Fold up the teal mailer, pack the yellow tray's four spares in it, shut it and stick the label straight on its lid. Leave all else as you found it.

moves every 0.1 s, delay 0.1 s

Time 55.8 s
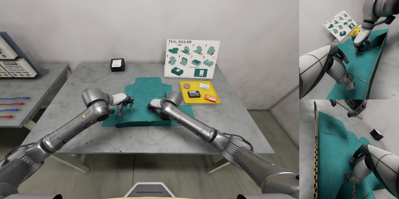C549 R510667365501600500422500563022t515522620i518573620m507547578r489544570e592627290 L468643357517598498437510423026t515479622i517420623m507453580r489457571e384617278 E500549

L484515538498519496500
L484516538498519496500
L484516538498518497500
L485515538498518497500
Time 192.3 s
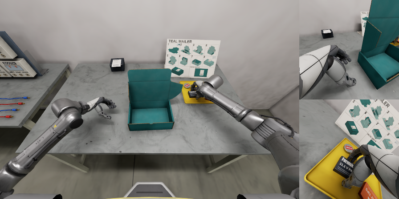C549 R587663406501600501493499600069t512508634i526592635m507593635r489544572e616605297 L447641350557582496494500400060t512487634i525411636m506411635r488411631e375619250 E500549

Rt502511500i500490500m500489500
Rt502511500i500495500m500490500
Rt501504500i500495500m500496500
R500500499t500503500i500498500m500499500r500500499
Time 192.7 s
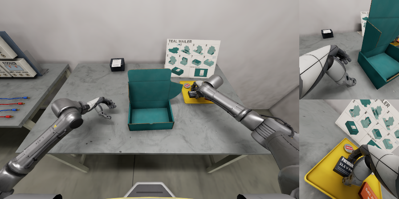C549 R586663406501600501493500600053t513514634i526584635m507584635r489544572e616605297 L447641350557582496494500400060t512487634i525411636m506411635r488411631e375619250 E500549

Rt500510499i499495500m500496499r500500497
Rt501517498i499493499m500493498
Rt501518498i499492499r500500497
Rt501519497i499490498m500491498r500500497
Rt501519497i499490499r500500497
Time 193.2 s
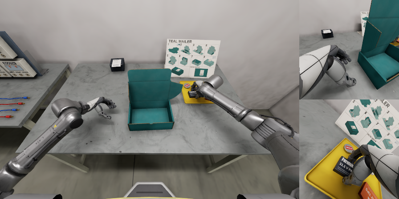C549 R586663406501600501493499600051t513516634i525583635m507583635r489544568e616605297 L447641350557582496494500400060t512487634i525411636m506411635r488411631e375619250 E500549

Rt501518497r500500497
Rt501518497r500500497
Rt501518497r500501497
R500496499t501519497r500501497
